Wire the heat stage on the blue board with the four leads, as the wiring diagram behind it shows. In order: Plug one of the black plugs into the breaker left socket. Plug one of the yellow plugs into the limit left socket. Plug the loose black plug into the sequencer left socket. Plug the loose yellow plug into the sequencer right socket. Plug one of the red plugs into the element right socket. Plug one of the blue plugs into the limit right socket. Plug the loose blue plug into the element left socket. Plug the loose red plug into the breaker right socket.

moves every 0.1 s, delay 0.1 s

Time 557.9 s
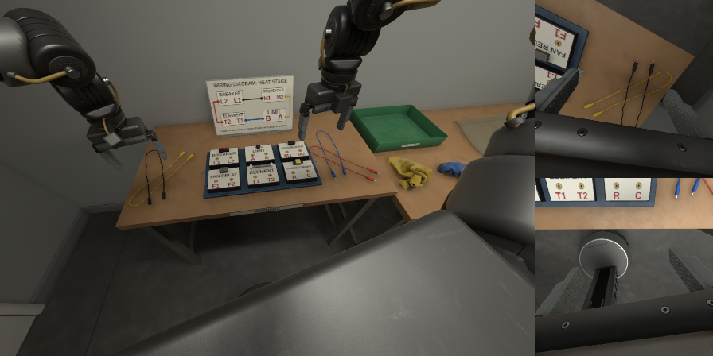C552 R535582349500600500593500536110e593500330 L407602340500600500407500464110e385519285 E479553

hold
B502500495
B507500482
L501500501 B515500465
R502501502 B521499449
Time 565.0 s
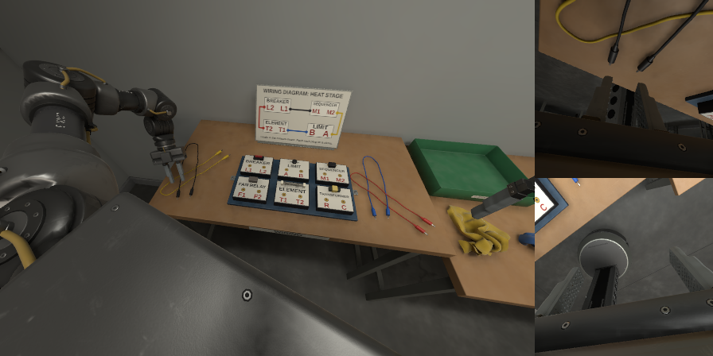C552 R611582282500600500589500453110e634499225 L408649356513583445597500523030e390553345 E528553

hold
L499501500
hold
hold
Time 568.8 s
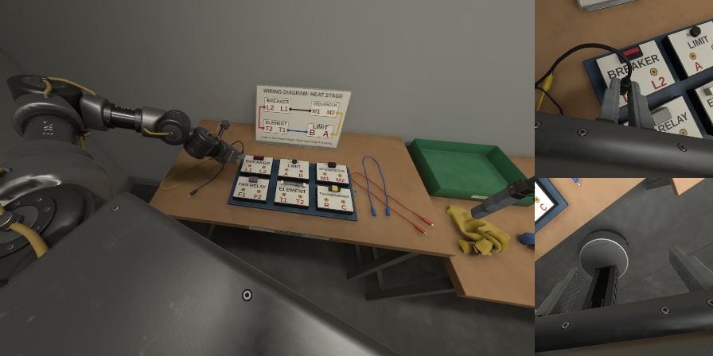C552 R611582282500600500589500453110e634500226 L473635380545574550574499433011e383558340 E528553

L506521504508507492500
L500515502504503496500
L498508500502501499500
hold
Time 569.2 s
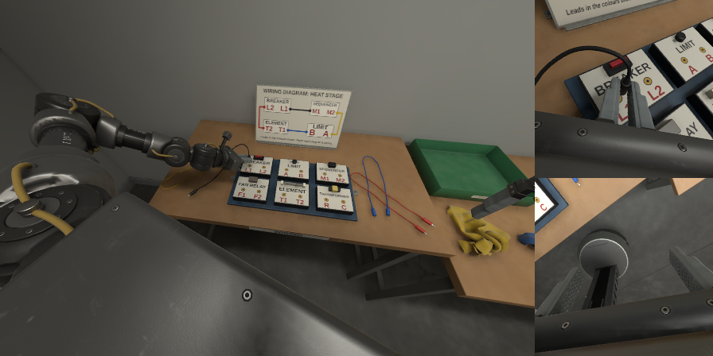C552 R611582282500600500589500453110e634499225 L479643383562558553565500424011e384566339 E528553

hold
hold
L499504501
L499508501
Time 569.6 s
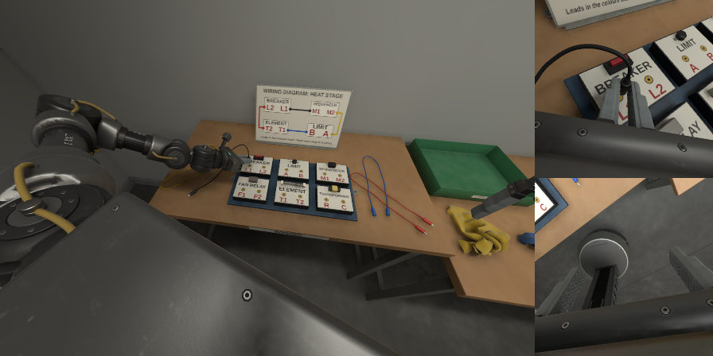C552 R611582282500600500589500453110e634499226 L479644383562558553565500424011e384567339 E528553

L500509501
L500508500
L500506500
L500505500
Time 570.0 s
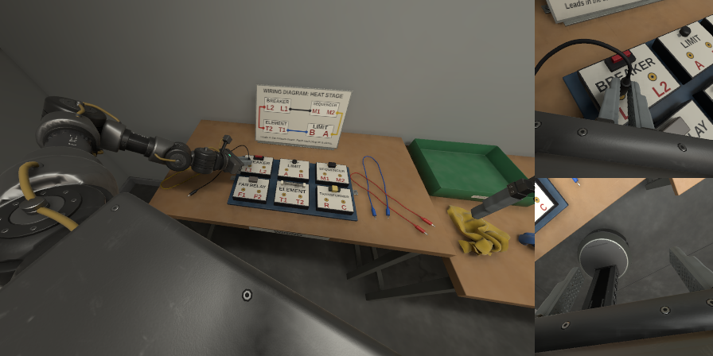C552 R611582282500600500589500453110e634499226 L479647383562558553565500424011e385568340 E528553

L500505500
L500505500
hold
hold
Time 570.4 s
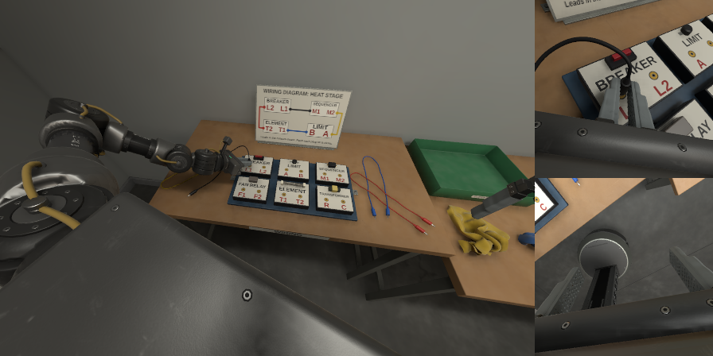C552 R611582282500600500589500453110e634500226 L479648384562557553565500424011e385569340 E528553

hold
L499506500
L499509499
L498511499
L498512499
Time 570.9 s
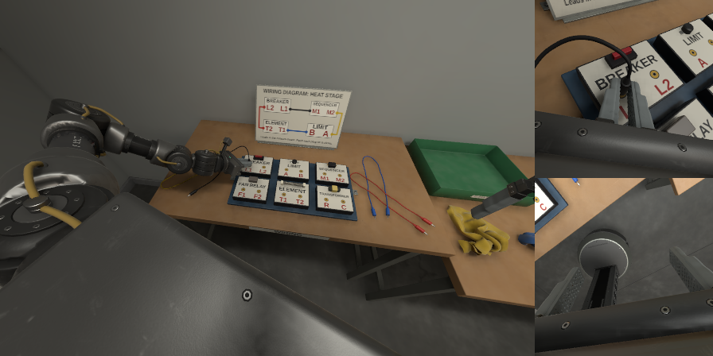C552 R611582282500600500589500453110e634500226 L479649384563557553565500424011e386570340 E528553

L498515499
L498517499
hold
hold
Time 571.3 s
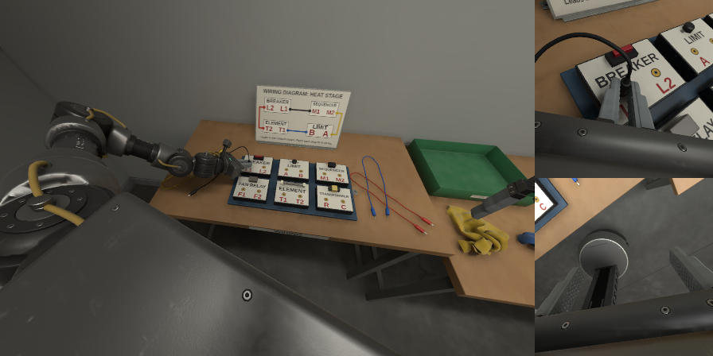C552 R611582282500600500589500453110e634500226 L479651384563555554565500424011e386572341 E528553

L499506499
L500501499498500502519
L500499499498500502500
Le502494503
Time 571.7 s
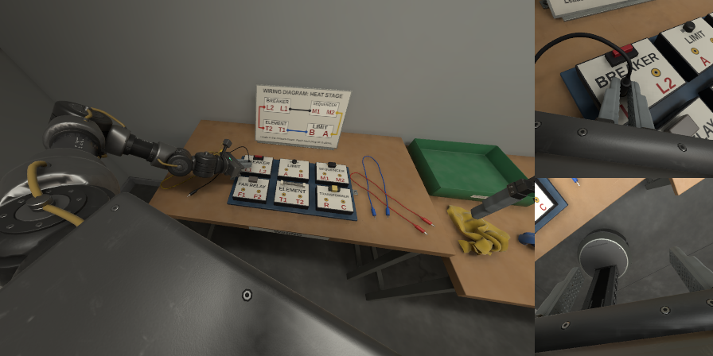C552 R611582282500600500589500453110e634499225 L479650383563556554565500424011e386571340 E528553

hold
L501499499
hold
L499499499
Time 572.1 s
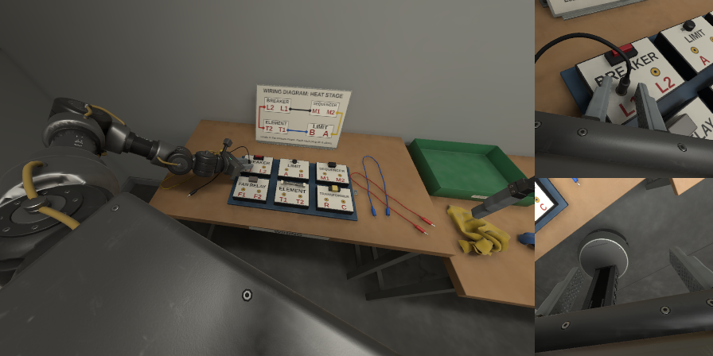C552 R611582282500600500589500453110e634499226 L479650383562557553565500424030e386570341 E528553

L491491494499499500500
L482480489498497501500
L478468492495488505500
L480461499492480508500
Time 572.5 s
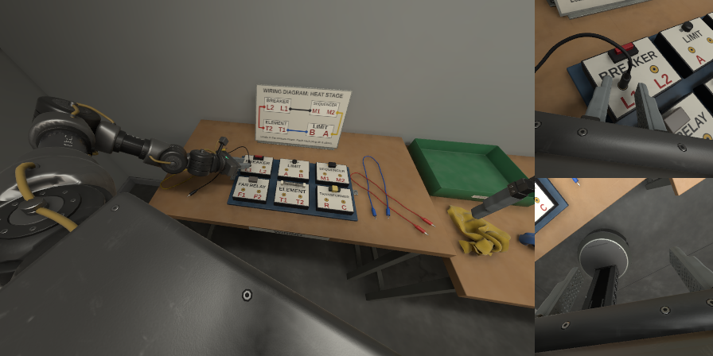C552 R611582282500600500589500453110e634499225 L475645380560559554567500426030e382567338 E528553

L482465505489474509500
L483476509488472509500
L482485510487471508500
L481489510486470507500
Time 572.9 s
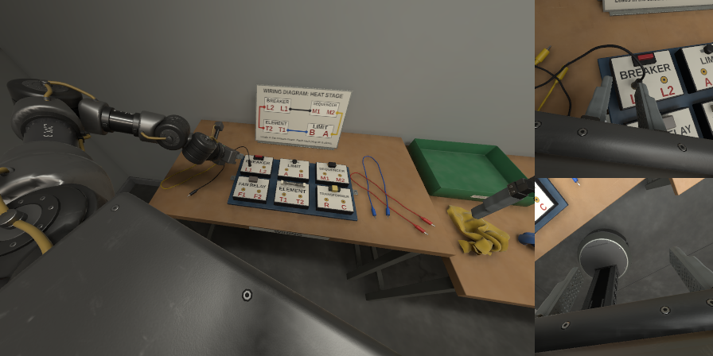C552 R611582282500600500589500453110e634499226 L468634382534573560588499452030e382558339 E528553

L479491510484467507500
L478494509483465506500
L479496508482464504500
L480499506481464501500
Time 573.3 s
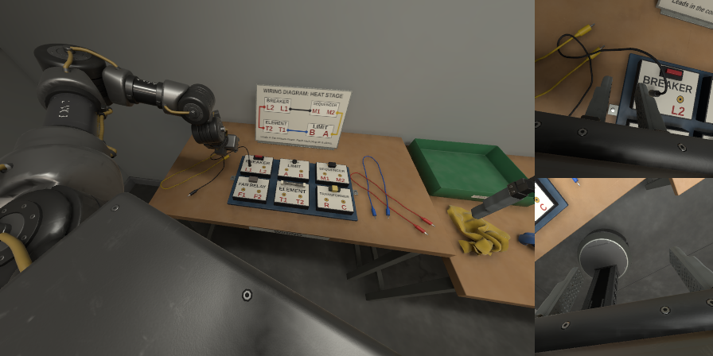C552 R611582282500600500589500453110e634499226 L460631385505586551600499492030e399546350 E528553

L481501505481464498500e519488507
L482502505482465496500
L484503505483465494500e506495502
L486504504484466492500e500499500
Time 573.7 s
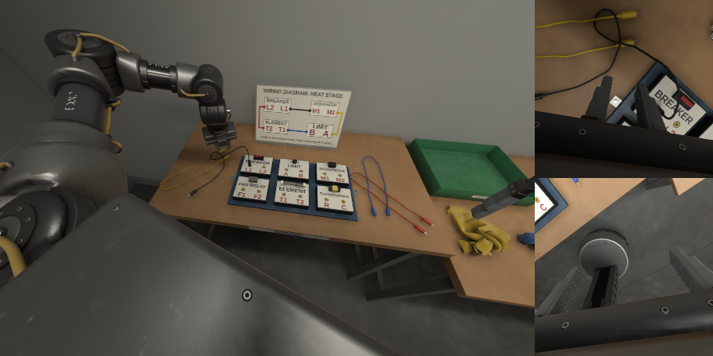C552 R611582282500600500589500453110e634499225 L453631387490596527592499539030e407542353 E528553

L488504505485466490500
L488504506486466488500
L488504506487465487500
L488505507489465485500
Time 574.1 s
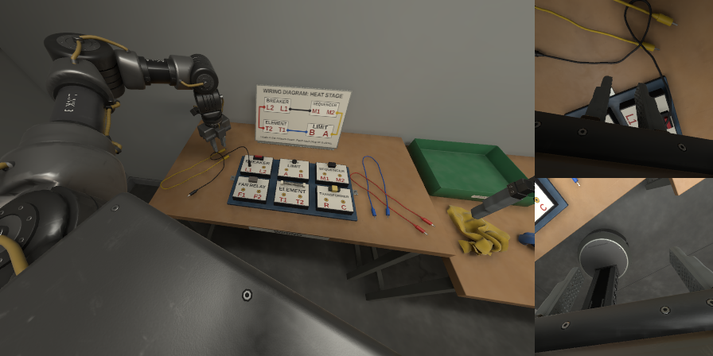C552 R611582282500600500589500453110e634500226 L448633389497600503565500576030e406543353 E528553

L489506508491466484500
L490507509494466483500
L490508510496466483500
L490508511498466482500
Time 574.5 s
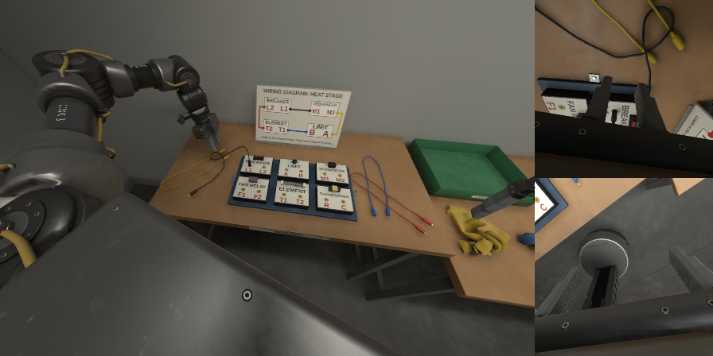C552 R611582282500600500589500453110e634499225 L444635392519598495524500597030e397549349 E528553

L490509512499466481500
L489511513502466481500
L489514514504466482500
L488516514506466483500
